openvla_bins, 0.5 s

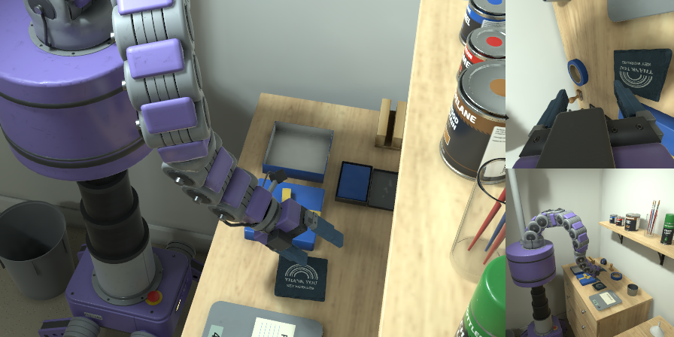R 126 152 1331, 76 50 42, -64 44 62, 87. Camera 1212, 0 -66 -76

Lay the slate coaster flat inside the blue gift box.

131 153 145 126 140 118 236
